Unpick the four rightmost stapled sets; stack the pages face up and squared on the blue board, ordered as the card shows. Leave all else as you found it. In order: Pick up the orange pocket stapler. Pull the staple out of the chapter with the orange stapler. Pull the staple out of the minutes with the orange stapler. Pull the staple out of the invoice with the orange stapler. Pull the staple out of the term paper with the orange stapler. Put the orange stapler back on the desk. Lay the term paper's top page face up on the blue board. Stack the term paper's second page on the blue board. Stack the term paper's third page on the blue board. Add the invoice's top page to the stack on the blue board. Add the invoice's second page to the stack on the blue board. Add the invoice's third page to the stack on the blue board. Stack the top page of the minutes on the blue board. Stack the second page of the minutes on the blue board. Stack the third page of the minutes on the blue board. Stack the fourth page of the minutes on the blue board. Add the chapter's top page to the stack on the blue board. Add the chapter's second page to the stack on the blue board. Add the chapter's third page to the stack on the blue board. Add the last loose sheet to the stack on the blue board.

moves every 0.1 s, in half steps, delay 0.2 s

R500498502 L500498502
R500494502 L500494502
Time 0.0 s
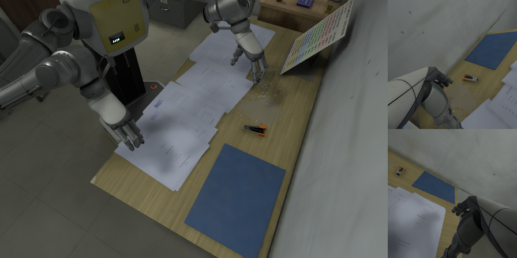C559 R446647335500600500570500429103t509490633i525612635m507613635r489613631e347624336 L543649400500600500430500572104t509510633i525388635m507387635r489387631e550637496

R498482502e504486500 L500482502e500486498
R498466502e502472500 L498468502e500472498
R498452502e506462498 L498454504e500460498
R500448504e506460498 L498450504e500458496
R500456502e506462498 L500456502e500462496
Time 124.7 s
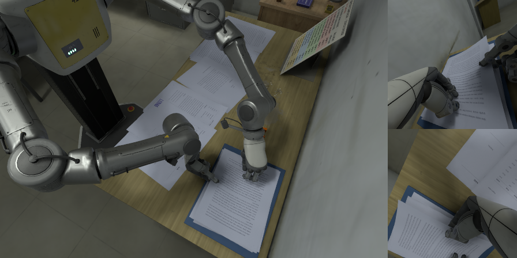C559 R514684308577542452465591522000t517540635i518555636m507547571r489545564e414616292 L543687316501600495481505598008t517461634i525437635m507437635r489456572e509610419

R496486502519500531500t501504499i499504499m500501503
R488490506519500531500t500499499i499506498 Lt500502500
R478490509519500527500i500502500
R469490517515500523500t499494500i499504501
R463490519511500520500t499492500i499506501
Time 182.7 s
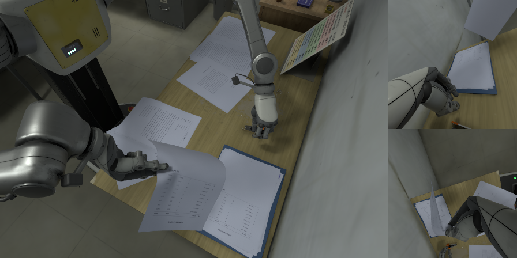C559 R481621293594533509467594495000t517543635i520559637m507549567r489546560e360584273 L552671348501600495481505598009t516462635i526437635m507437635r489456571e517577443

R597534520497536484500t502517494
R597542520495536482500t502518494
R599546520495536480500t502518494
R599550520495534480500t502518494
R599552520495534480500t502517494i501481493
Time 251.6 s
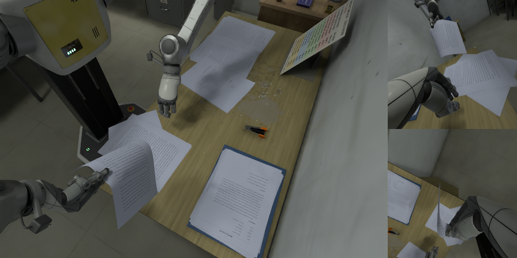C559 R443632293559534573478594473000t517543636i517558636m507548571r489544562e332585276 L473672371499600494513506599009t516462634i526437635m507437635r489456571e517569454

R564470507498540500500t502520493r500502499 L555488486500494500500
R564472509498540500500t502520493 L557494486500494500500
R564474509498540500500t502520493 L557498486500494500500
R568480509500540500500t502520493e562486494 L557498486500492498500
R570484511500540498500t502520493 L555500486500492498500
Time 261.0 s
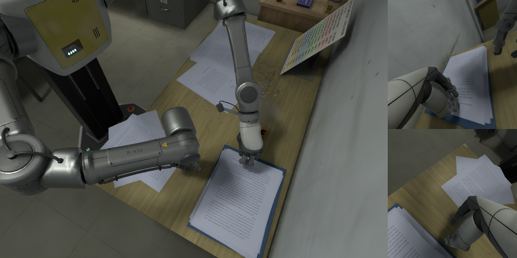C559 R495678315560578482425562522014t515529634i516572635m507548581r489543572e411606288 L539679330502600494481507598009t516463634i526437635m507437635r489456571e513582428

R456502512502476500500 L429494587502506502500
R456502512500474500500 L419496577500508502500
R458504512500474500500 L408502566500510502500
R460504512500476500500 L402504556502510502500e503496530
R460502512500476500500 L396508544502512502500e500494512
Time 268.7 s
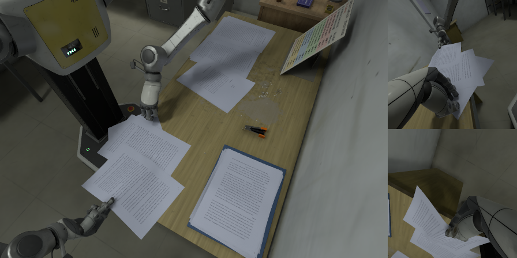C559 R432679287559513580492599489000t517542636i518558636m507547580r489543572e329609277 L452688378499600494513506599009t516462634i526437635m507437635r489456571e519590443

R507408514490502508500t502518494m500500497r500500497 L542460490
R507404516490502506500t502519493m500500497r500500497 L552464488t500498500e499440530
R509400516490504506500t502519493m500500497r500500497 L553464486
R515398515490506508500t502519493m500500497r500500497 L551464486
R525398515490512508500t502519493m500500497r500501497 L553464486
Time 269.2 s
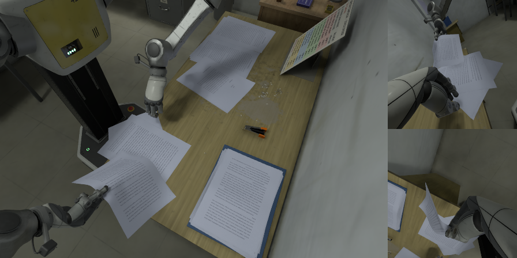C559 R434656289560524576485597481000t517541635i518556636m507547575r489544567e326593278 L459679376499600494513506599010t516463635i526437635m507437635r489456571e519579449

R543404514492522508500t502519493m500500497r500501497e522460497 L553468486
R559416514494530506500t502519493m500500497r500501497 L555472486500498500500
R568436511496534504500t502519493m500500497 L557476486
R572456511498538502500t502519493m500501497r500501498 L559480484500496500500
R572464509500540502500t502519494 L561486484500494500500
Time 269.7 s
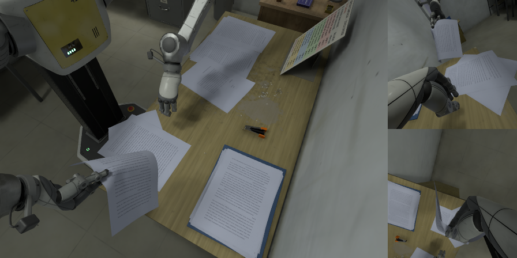C559 R443632292569534564475594477000t517541635i518556636m507548570r489545562e329581278 L473671372499600494512506599009t516462635i526437635m507437635r489456571e517568456

R572468511500540502500t502519494r500502499 L561490484500494500500
R572472511498538500500t502519493 L561496484498494498500
R577476513498540498500t502519493 L561498484498492498500
R581482513500540496500t502519493 L561500486500492500500
R583490515500540496500t502519493 L561500484500492500500
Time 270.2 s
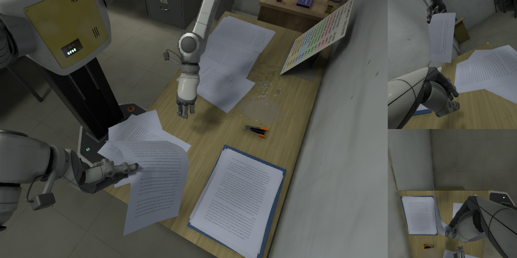C559 R463623293586536536467593486000t517541635i518556636m507549568r489547560e343580274 L489668367499600494508506600009t516462635i526437635m507437635r489456571e517565459

R587500515498540494500t502519493 L561502484500492498500
R591506516498540490500t502519493 L561500484498492498500
R591516518498538488500t502519494 L559500486498492500500
R593524520497538486500t502519494 L559500486500492500500
R595534520497536484500t502519493 L559502484500492498500
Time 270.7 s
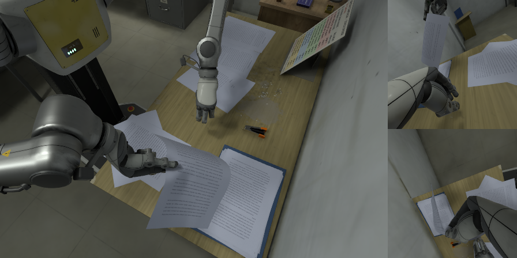C559 R486621294595531504469595497000t517541635i518556636m507549568r489547560e366579274 L506669362500600494501506600009t516462635i526437635m507437635r489456571e517566459

R595540520495536480500t502519493e613520528 L561500482500492498500
R597548520495536480500t502519493e615526536 L561500482500492500500
R597548522495536480500t502519493e620538545 L561500484498492500500
R597550522495534480500t502519493 L559500484498492498500
R589554523495532480500t502519493 L559500484500492498500
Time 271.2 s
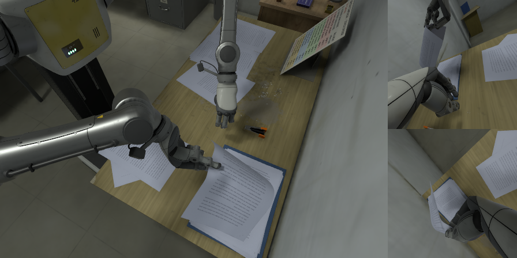C559 R512630297595516473484599502000t517541635i518556636m507549567r489547560e394583279 L522669357500600495494505600009t516462635i526437635m507437635r489456571e517568455

R551572516498522488500t502519494 L559498482500494498500
R506592510t502519494 L557500482500494498500
R480602507500502502500t502519494 L557500482500492498500
R474600507502500506500t502519493e500554504 L557498482500492498500
R474596511504500510500t502519493e502546506 L559498484500492498500e501528472
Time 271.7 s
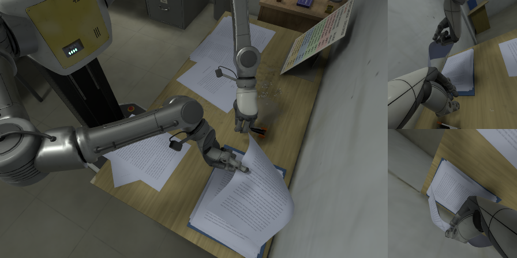C559 R529646301588504452497600502000t517541635i518556636m507549567r489547560e414596290 L538670353500600494488506599009t516462635i526437635m507437635r489456571e517571450

R472592513507500514500t502519493e502544508 L557500484500492500500e499530470
R472584513511500518500t502519493e500538506 L536500491
R472570511513500520500t502519493e504528508 L510498496
R470554513513500526500t502519494
R472534513513500528500t502519494 L496496496
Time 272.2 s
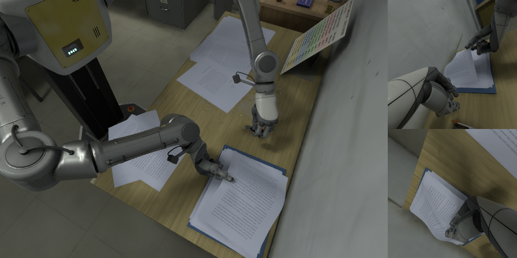C559 R523671303587514453487599507000t517540635i518556636m507549567r489547560e415608291 L553670348500600495482505598009t516462635i526437635m507437635r489456571e517575443

R476518511515500525500t502519494 L486498460
R480510509513500522500t502519493 L477500425
R486504503509500514500t502519493 L480498437
Rt502519493 L489496474
Rt502519493
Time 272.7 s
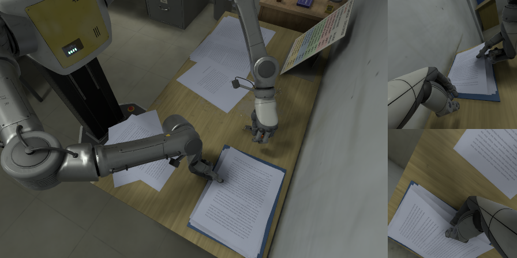C559 R516682307581538456466592518000t517541635i518556636m507549567r489547560e415609292 L551670341500600494482505598009t516462635i526437635m507437635r489456571e515576436

Rt502519493
Rt502519493
Rt502519494
Rt502519494 L498500498
R496498498t502519494 L500500498
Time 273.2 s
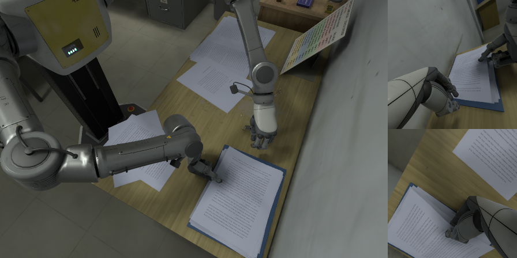C559 R516682307580541457464591519000t517540635i518556636m507549567r489547560e415609292 L550670337501600494482506598009t516462635i526437635m507437635r489456571e514576433

Rt502519493
Rt502519493
Rt502519493
Rt502519493
Rt502519493 L491498480
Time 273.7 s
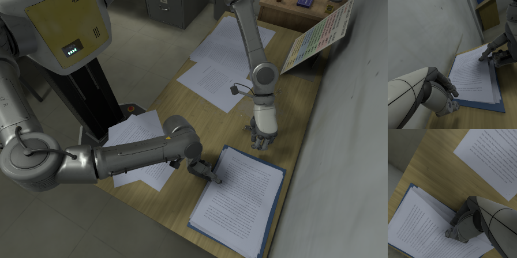C559 R515682306580541457464591519000t517540635i518556636m507549567r489547560e415609291 L550671337501600494482506598009t516462635i526437635m507437635r489456571e514577433

Rt502519494 L484500443
Rt502519494 L477504413
Rt502519494 L474514405500500498500
Rt502519493 L479536425
Rt502519493 L486566460
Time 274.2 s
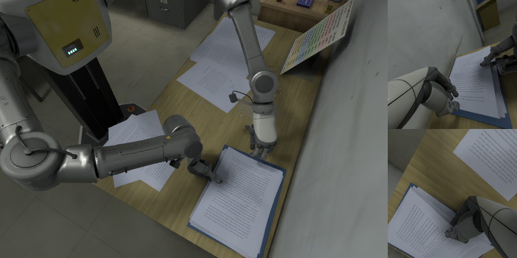C559 R516682306580541456464591519000t517540635i518556636m507549567r489547560e415609291 L547671327500600495482505598009t516462635i526437635m507437635r489456571e511579423

Rt502519493 L494574488
R500498504t502519493 L498554500
Rt502519493 L500526504
Rt502519494 L498510504
Rt502517494i502486494m500500501r500499501
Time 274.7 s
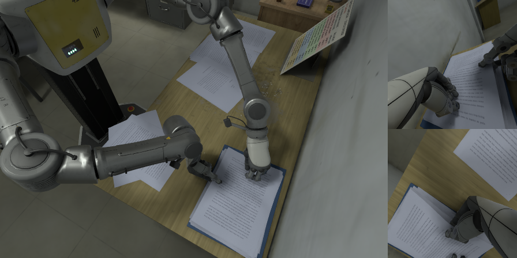C559 R516682306580541457464591520000t517540635i518556636m507549567r489547560e415609291 L545685316501600495482505598009t516462635i526437635m507437635r489456571e506594412

Rt501509497i501494498m500499505r500498505
Rt500500498i500504499m500498508r500497508
Rt499496499i499508499m500500506r500500507 L498500502
Rt499495500i499509500m500500507r500499506
Ri499506501m500500505r500499504
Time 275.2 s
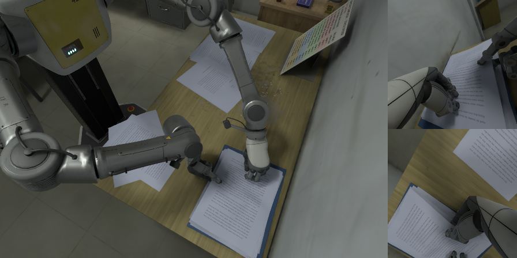C559 R516682306580541457464591519000t517541635i518557636m507547573r489545565e415609292 L545686316501600494482506598008t516462635i526437635m507437635r489456571e506596412

R500494500502500508500t499497500i499503500
R504488498509500522500
R508484498515500531500t500497500i500502500 Lt500500499
R506486498519500533500i500503500
R500490500519500531500t499497500i499504500
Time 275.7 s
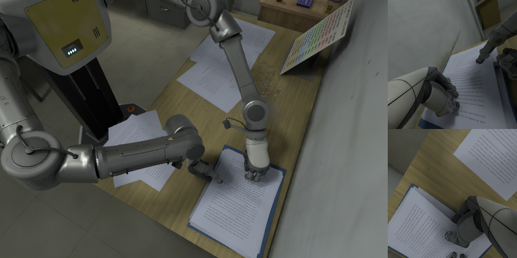C559 R516681306577547458458588522004t516535634i517565635m507547580r489543571e416609293 L545686316501600494482506598008t516462635i526437635m507437635r489456571e506596412

R496490502517500529500t499497500i499504500
R482490511515500527500 Lt500501500m499501500
R465492519513500526500t500497500i500503500 Lt500496499i499502499m499503499r500500499
R455490524509500518500 Lt501492498i499504499m499505498r500500497
R453482524 Lt501491498i499504499r500500497
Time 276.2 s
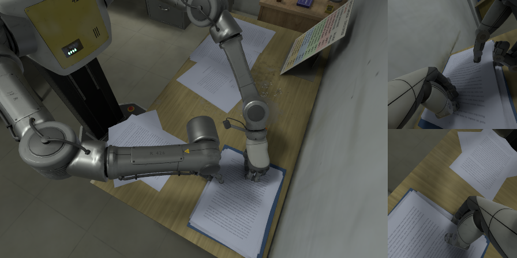C559 R514680307560573468436568535011t515531634i516570635m507547580r489543571e423608298 L545687316501600494482506598009t516462634i526437635m507437635r489456571e506596412

R463482517 Lt500494498r500500497
R480490509 Lt500498500r500500497
R494498504 Lt499501500r500500497
Lt499503501i501499501m501499501r500500497
Lt499503501r500499498
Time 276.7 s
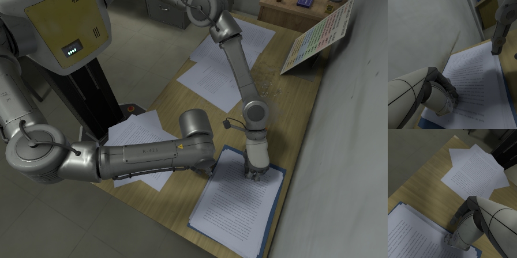C559 R505677312554579471431562537014t515529634i516572635m507547580r489543571e419606294 L545687316501600494482506598000t518454632i524441634m506442634r489456567e506596412

Lt499504502i501498501m500499501r500499500
Lr500500502
R498496504 L496498506i500499500r500500503
hold
Lr500500502
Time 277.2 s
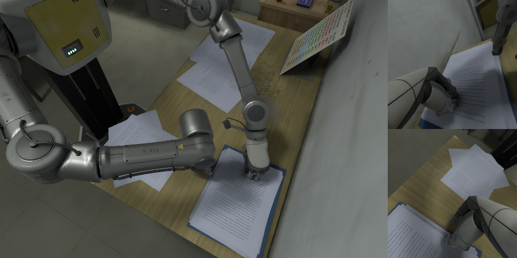C559 R505677312554579471430562537014t515529634i516572635m507547580r489543571e420606295 L545687316501600494482506598001t517458634i525440635m506441635r489456565e506596412

Lr500501502
hold
R496498502500498500500 L498494504r500500501
R480500507500490500500 L498476504r500500501
R462502509500482500500 L496460510t500502500
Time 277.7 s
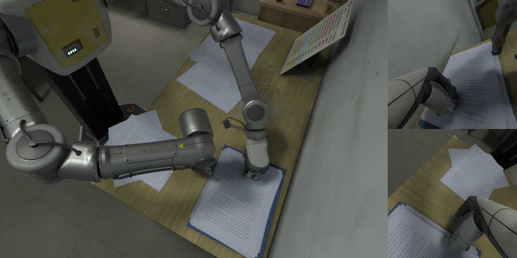C559 R505677312554579471430562537014t515529634i516572635m507547580r489543571e420606295 L545686316501600494482506598002t517458634i525440635m506441635r489456569e506595413

R454502512500476500500 L480464545t500503501i500497501m500496501r500500502
R455500514500474500500 L463476582r500500502
R457502516500476500500 L456484602t500502500
R459502514500476500500 L452488604
R458504512500476500500 L446490600
